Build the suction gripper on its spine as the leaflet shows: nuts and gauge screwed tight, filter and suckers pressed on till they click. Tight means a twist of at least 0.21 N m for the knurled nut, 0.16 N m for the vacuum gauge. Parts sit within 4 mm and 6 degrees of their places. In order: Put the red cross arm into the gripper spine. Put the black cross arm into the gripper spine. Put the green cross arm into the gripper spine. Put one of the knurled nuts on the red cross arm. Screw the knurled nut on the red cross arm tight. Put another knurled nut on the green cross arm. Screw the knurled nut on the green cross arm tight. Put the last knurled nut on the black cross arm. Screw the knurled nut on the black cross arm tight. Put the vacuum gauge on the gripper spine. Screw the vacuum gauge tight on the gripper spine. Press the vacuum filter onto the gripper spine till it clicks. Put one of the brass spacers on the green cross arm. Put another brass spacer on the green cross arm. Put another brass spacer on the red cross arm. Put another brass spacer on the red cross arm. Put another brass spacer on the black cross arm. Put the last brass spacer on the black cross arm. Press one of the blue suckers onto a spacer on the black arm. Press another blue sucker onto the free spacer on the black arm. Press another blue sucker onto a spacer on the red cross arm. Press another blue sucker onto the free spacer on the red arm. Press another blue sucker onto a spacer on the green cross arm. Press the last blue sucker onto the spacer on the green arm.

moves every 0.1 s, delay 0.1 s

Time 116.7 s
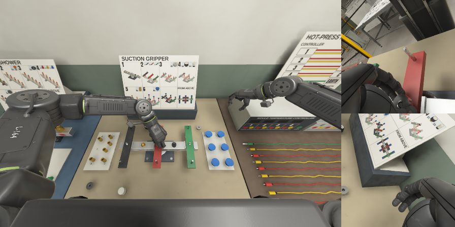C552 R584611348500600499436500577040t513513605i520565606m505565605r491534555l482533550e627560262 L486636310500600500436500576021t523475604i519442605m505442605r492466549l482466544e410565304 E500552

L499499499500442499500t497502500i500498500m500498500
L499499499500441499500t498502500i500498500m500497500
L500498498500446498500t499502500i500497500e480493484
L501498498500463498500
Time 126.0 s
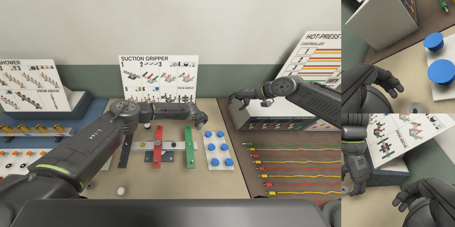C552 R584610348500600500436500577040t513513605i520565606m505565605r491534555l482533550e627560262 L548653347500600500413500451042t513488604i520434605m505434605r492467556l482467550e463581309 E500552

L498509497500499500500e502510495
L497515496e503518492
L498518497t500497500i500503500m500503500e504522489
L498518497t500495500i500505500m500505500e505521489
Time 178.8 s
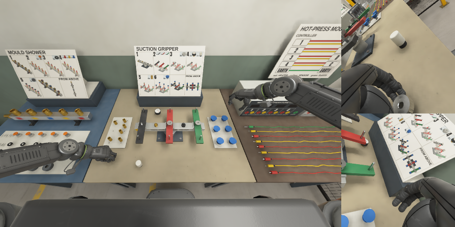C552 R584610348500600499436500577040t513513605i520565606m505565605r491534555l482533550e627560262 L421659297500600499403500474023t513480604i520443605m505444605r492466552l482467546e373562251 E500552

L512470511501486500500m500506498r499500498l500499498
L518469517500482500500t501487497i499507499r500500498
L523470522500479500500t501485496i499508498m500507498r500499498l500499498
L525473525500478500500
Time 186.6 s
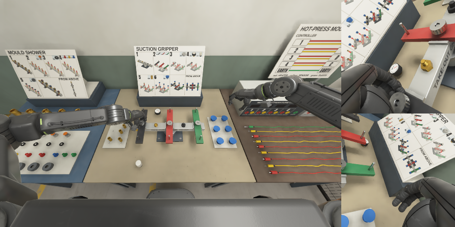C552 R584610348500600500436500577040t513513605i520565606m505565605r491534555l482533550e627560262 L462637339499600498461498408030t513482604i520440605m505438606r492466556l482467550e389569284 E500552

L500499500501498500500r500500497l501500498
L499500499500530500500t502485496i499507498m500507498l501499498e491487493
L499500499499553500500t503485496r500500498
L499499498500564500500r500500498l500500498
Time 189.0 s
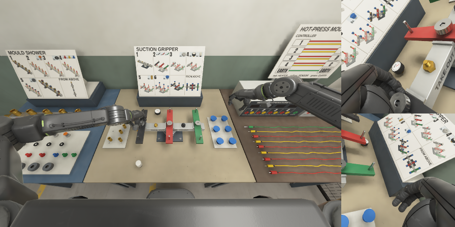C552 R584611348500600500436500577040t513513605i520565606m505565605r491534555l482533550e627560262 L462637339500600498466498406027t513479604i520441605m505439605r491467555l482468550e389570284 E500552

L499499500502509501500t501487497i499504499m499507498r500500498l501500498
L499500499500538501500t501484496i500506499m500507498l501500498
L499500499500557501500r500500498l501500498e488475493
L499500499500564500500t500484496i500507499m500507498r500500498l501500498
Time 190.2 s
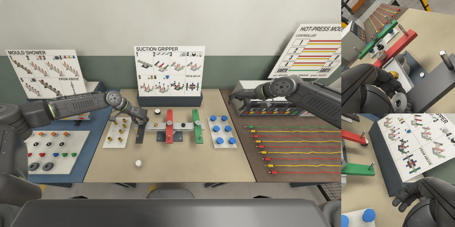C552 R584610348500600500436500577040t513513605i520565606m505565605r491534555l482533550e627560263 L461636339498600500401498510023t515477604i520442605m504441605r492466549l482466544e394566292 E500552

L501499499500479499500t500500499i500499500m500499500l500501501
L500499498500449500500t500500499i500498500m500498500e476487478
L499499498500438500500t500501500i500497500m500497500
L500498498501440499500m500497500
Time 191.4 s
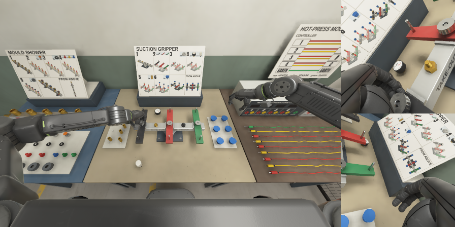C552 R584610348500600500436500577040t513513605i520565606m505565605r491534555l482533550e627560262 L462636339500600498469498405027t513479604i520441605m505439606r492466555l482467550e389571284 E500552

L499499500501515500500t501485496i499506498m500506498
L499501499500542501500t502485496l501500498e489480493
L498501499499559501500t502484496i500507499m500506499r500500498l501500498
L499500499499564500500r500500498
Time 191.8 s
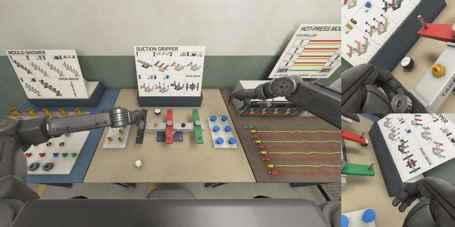C552 R584610348500600500436500577040t513513605i520565606m505565605r492534555l482533550e627560262 L462636339500600500469500405024t513478604i520442604m505442604r492466553l483467548e389571284 E500552

L499499500500561499500t501486496r500500498l500500498
L499499501501555499500m500508498r500500498l500500498
L499499502501554499500t501488497m500507498r500500498
L500499501500558499500t500489497i498506498m500506498r500500498l500499498
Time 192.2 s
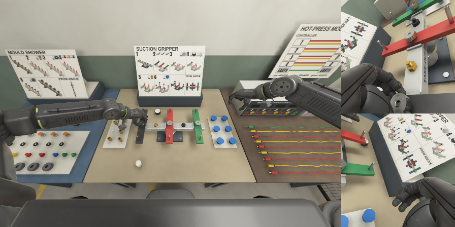C552 R584610348500600499436500577040t513513605i520565606m505565605r492534555l482533550e627560262 L461636339499600499415498447023t513477604i521443605m505441605r492466550l483467546e388562285 E500552

L501499500500564498500m500505499r500499498e524516524
L501499500499568498500t498490498i499505499m500504499
L501499500499562498500t498489497i499506499l500499499e535507532
L501498499499542498500t498488497m500505499r499499499
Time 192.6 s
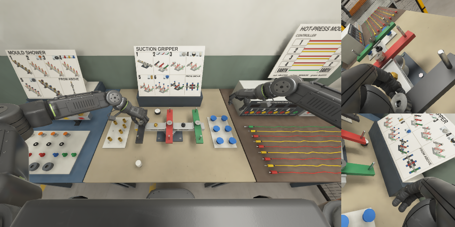C552 R584610348500600500436500577040t513513605i520565606m505565605r491534555l482533550e627560262 L461636339498600501401498513023t514477604i520442605m505441604r492466548l482466544e395566292 E500552

Lt497489497
Lt497490497m500504499
Li499505499r500499499l500499500
L501499499t497491498
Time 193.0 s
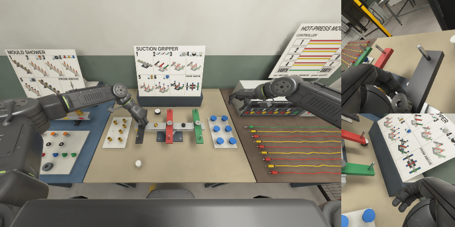C552 R584610348500600500436500577040t513513605i520565606m505565605r491534555l482533550e627560262 L461636339500600500412500548023t514478604i520442605m505442605r491465547l482465543e401566297 E500552

L501499499500499500500t498492498i500503499m501503499
L501499499500483500500t499497500i500501500m500501500
L501499499500461500500t501500500i500499500m500499500r500501500l500501500e478493481
L500499499500443500500t500501500
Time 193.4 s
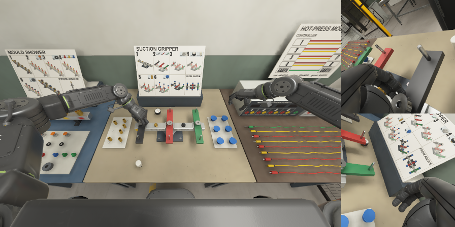C552 R584610348500600500436500577040t513513605i520565606m505565605r491534555l482533550e627560262 L461636339500600500410500544024t513479604i520442605m505442605r491464547l482465543e400566297 E500552

L499500499500435500500t501501500i500498500m500498500
L499499498501437499500t500501500i500498500m500497500e480475482
L500499498501444498500t500502500i500498500e487478488
L502498497501449498500m500499500e489496487
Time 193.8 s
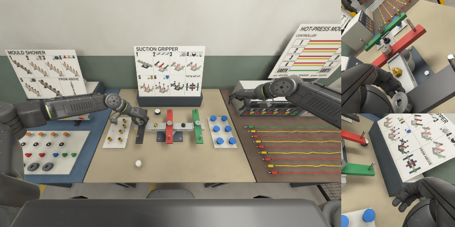C552 R584611348500600500436500577040t513513605i520565606m505565605r491534555l482533550e627560262 L461637339497600500403497478028t513480605i520439605m505439605r492465547l481465543e391561289 E500552

L503499497500448498500m500501500e489525482
L501499498501442499500t500497500i500502500r500501509l501502507
L499498501502435499500i500505500m500504501
L498497502503433500500t500498500i499501500m501500500
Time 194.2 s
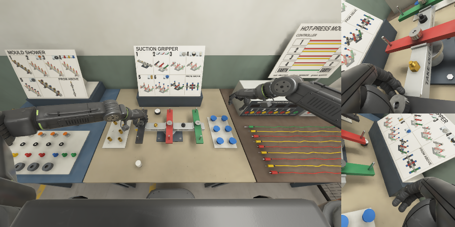C552 R584610348500600499436500577040t513513605i520565606m505565605r491534555l482533550e627560262 L462637338499600498432497427030t513481605i520439605m505439605r492466549l482466544e388564284 E500552

L499497502503448499500t500494499i499502500m500503499r500500501l500500501
Lt500489497i499504499m500505498r500500497l500499498
L499500500501505500500t501485496i499507498m500506498l501500498
L499501500500535501500l501500498
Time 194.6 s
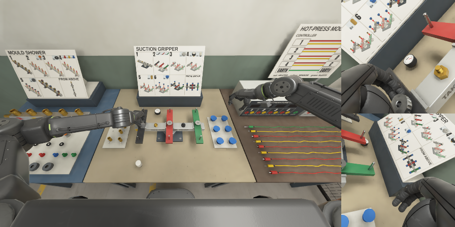C552 R584611348500600500436500577040t513513605i520565606m505565605r491534555l482533550e627560262 L462636339501600500487500401025t512478604i520442605m505440605r492466554l482467549e390573285 E500552

L498501499499556501500t502485496i500506499m500507498r500500498l501500498e488475493
L499500499499564500500r500500498
L498499500500563499500i500507499r500500498l500500498e501465510
L498499501501558499500t501487496i499507498r500500498l500500498
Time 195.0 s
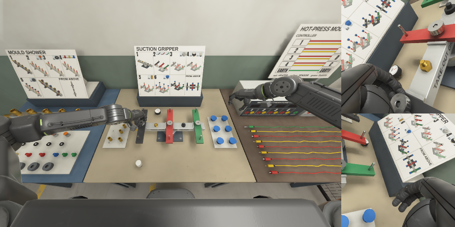C552 R584610348500600500436500577040t513513605i520565606m505565605r491534555l482533550e627560262 L462636339499600498441498419023t513477604i520442605m505441605r492466551l483467546e388567284 E500552

L498499502501555499500t502488497i499506499r500500498
L499499502501558499500t501489497i499505499m500506499r500499498l500499498
L500499501500564498500t500490498m500505499
L501499500499568498500t498491497r500499499e531517529
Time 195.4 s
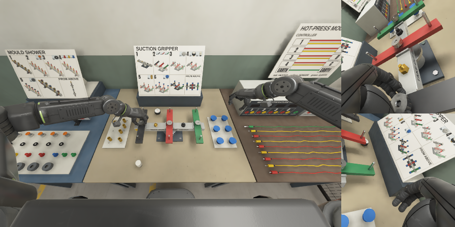C552 R584610348500600500436500577040t513513605i520565606m505565605r491534555l482533550e627560262 L461636339498600500404498472023t515477604i520442605m505441605r492466549l482467544e390562288 E500552

L501499500499560498500t499494498i499504499m500503499e532509529
L501499499499522498500t500498500i500501500m500501500
L501499499500479499500t500501500i500499500m500499500r500501501e491492493
L500499499500448500500i500498500m500498500l500500501
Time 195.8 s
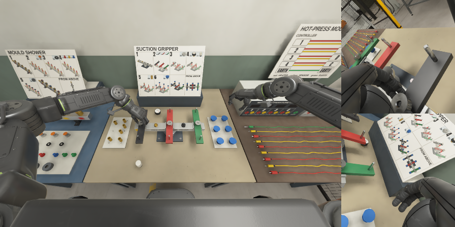C552 R584611348500600499436500577040t513513605i520565606m505565605r491534555l482533550e627560262 L461636339499600500406499535024t516478604i520442605m505441605r492465548l482466543e398566295 E500552

L499499498501437500500t499501500i500497500m500497500
L500498498501440499500t500502500i500497500m500497500
L501498498501446498500m500499500
L503498497500449497500m500501500e489504486
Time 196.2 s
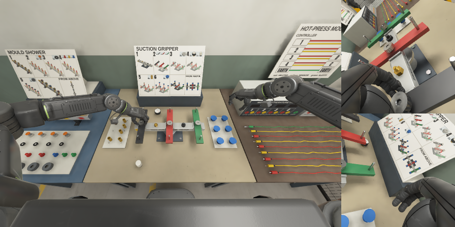C552 R584610348500600500436500577040t513513605i520565606m505565605r492534555l482533550e627560262 L461636339497600500404497473029t515480604i520438606m505438605r492466549l482466544e391561289 E500552

L502499497500446498500t499502500m500501500r500500502l500501502e490529482
L501499499501440499500t498497500i499505500m500502501r500500506l500501506
L498498502502434500500m500504501
L498497503503436500500t499498500i500501500m500501500
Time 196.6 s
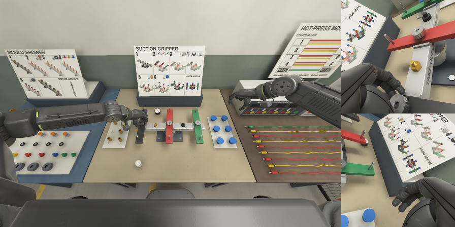C552 R584610348500600499436500577040t513513605i520565606m505565605r491534555l482533550e627560262 L462636338499600497436497423030t514481604i520438606m505438605r492467551l482467547e388565284 E500552

L499498502503454499500t500495499i500502499m500503498r500499500l501500500
L499499501502480500500t501490497i499505498m500505497r500500498l501500498
L499500500501515500500t501487496i499506498m499506498
L498500499500542501500t502486496r500500498l500500498
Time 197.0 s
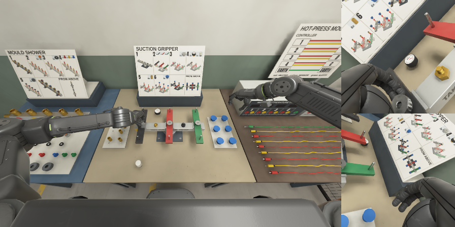C552 R584610348500600499436500577040t513513605i520565606m505565605r491534555l482533550e627560262 L462636339501600500487500401025t512479604i520442605m506441604r492466554l482467549e391573285 E500552

L498500499499559501500t502485496i500506499m500506499r500500498l500500498e489474494
L499500499500564500500t500486496r500500498e496466504
L499499500500561499500m500507498r500500498l501500498
L498499501501556499500r500500498
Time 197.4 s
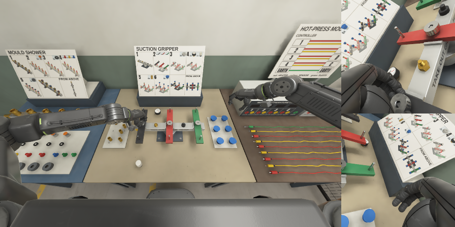C552 R584610348500600500436500577040t513513605i520565606m505565605r491534555l482533550e627560262 L462636339498600498437498423023t513477604i520442605m505441605r492466552l482467547e388567284 E500552

L498499502501555499500r500500498l500500498
L499499501500560499500
L500499501499565498500i499507498r499499498
L501498500499569498500e533515531
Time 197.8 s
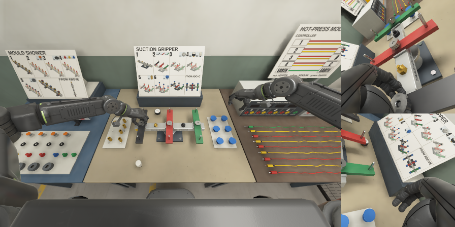C552 R584611348500600500436500577040t513513605i520565606m505565605r491534555l482533550e627560263 L461637339497600500403497477023t514477604i520442605m505441605r492466549l482467545e390564288 E500552

L501498500499550497500t499493498i499504499m500504499e528505527
L501498500500508498500t500499500i500501500m500501500r501501501
L501498499500468499500t500501500i500499500m500499500
L500499499500443500500t499501500i500498500m500498500e475485477
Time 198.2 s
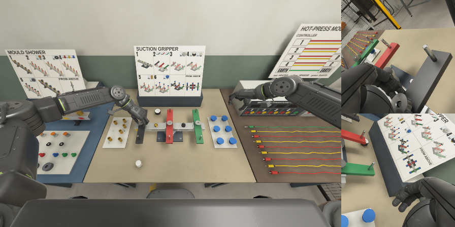C552 R584611348500600499436500577040t513513605i520565606m505565605r491534555l482533550e627560262 L461636339500600500406500534024t515478604i520442605m505441605r492466548l482467544e398566295 E500552

L499499498500437500500t499501500i500497500m500497500
L500499498500440499500m500498500
L502498497500446498500e488490487
L503498497500447498500m500501500e488515483
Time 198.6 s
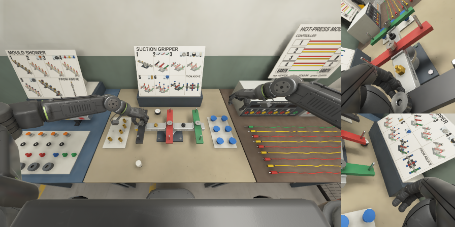C552 R584611348500600500436500577040t513513605i520565606m505565605r491534555l482533550e627560262 L461637339498600500405498468029t514480604i521439605m505439605r493467549l482467544e391560288 E500552

L502499498501443499500t500501500r500500501l500500501e492535483
L500499500502437499500t498498500i499504500m501504500r499499506l500500506
L498498502503432500500t498501500i499500500m501499500
L498497502503442499500t499496500i499502500m500502500l500500503
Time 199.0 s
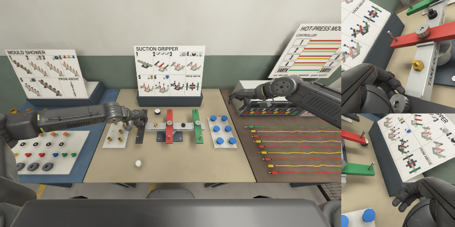C552 R584610348500600499436500577040t513513605i520565606m505565605r491534555l482533550e627560262 L462637338499600498442497418029t514480604i520439605m505439605r492467551l482467546e388567283 E500552

L499497501503462500500t501491498i499503499m499504499r500500499l500499499
L500499500501495500500t501484496i499508499m499508498
L499500500500528501500r500500498l501500498
L499500499499551501500t502485496m500507498r500500498l501500498e487476492
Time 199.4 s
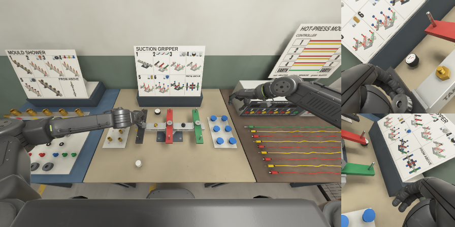C552 R584611348500600500436500577040t513513605i520565606m505565605r491534555l482533550e627560262 L462636339501600500487500401024t512478604i519442605m505441605r492466553l482467548e391574285 E500552

L499500499500562500500t502485496i500506498r500500498
L499500499500563499500r500500498l500500498e498465507
L499499501500559499500t501487496r500500498l500500498
L498499502501555499500t502486496i499506499r500500498
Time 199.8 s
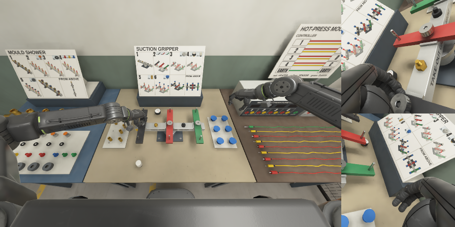C552 R584610348500600500436500577040t513513605i520565606m505565605r491534555l482533550e627560262 L462636338499600499431498428023t512477604i520442605m504441605r492466551l483467546e388566284 E500552

L499499501501557499500
L500499500500562498500r500499498l500499498
L501499500499567498500
L502499499499566498500t498489497m500506499e536512534
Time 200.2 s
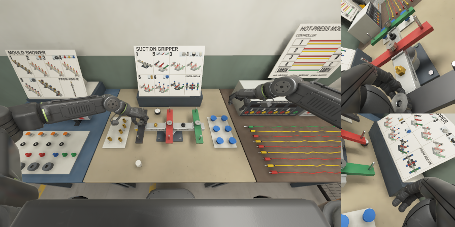C552 R584610348500600500436500577040t513513605i520565606m505565605r491534555l482533550e627560263 L461636339498600500401498485023t515477604i520441605m505441605r492466549l482466544e391564289 E500552

L502499499499534498500t499495499i500503499m500502499l500500501
L501499499500491499500t499500500i500499500m500499500r500501501e498493500
L500499498500455500500t500501500i500498500m500498500
L499499498500438500500i500498500m500497500
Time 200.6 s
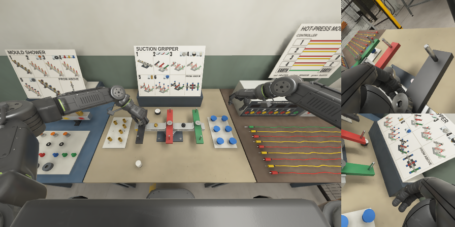C552 R584611348500600499436500577040t513513605i520565606m505565605r491534555l482533550e627560262 L461636339500600500405500530025t515478604i520441605m505441605r492466548l482466544e397566294 E500552

L500499498500438499500t500501500i500498500l500501500
L501498498500443498500m500499500
L502498497500448498500e490500487
L503499497500446499500t500502500r500500501l500500501e490524483
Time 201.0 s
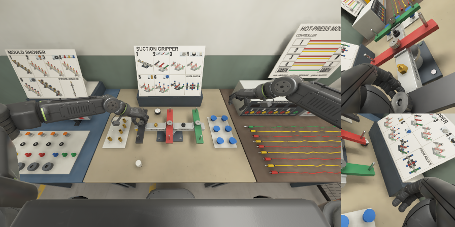C552 R584610348500600500436500577040t513513605i520565606m505565605r491534555l482533550e627560262 L461636339498600500407498462029t515480604i520438605m505439605r492466549l482467544e390560288 E500552

L501499498501441499500t498499500i500502500m501501500r500500506l501501506
L499498501502434500500t498498500i500505500m501504500
L498497502503433500500m501501500
L499497502503450499500t500497500i500501500m500501500l500499501
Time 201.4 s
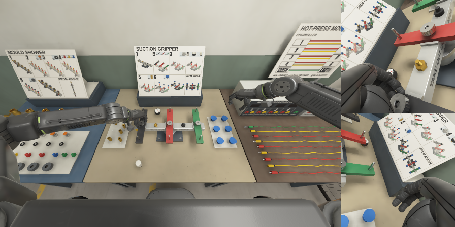C552 R584610348500600500436500577040t513513605i520565606m505565605r491534555l482533550e627560262 L462636338499600498449498414028t513480604i520440605m505439605r492467554l482468549e388568283 E500552

L499498501502471500500t501491498i499502499m499503499r499499499l500499499
Lt502485496i499505498m499506498r500500497l500500498
Ll500500498
Lt502484495i499507498m500507498r500500498l501500498
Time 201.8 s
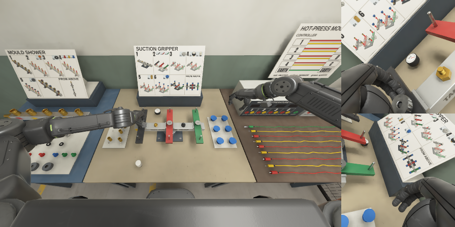C552 R584610348500600500436500577040t513513605i520565606m505565605r491534555l482533550e627560262 L462636339501600500490500401024t512478604i520442605m505441604r492466554l482467549e391574285 E500552

Li499507499r500500498l501500498
L499500500500510500500r500500498
L499500500500531500500r500500498l500500498
L499500499499550501500t502485496i499506499m500505499r500500498l500500498
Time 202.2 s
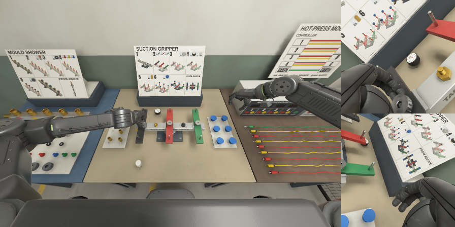C552 R584610348500600500436500577040t513513605i520565606m505565605r491534555l482533550e627560262 L462636339500600500489500401023t512478604i520443605m505442604r492466551l483467547e391574285 E500552

L499500499499562500500e490471496
L499500499500564500500t501487497i500505499r500499498l500499498e497465506
L499500500501560499500t501489497
L498499501501555499500t501490498i499505499m501505499
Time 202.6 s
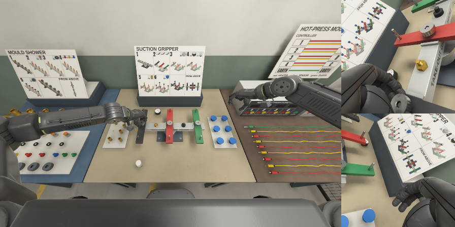C552 R584610348500600500436500577040t513513605i520565606m505565605r491534555l482533550e627560262 L462636339499600498432498427023t512477604i520443605m504441605r492466549l482467544e388566283 E500552

L499499501500556499500i499504499m501504499r499499499l500499499
L500499500500561499500t500490498
L501499500499566498500t498492498
L501499499499568498500i499504499m500503499e536513534
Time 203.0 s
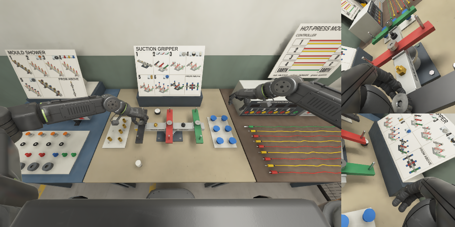C552 R584610348500600500436500577040t513513605i520565606m505565605r491534555l482533550e627560263 L461636339498600500402498483023t514477604i520442605m505441605r492465547l482465543e391564288 E500552

L501499499499539498500t499497500i500502500m500501500
L501499499499496499500t501500500i500499500m500500501e500494501
L501499498499458500500t500501500m500499500
L499500498500439500500t500501500i500498500m500498500
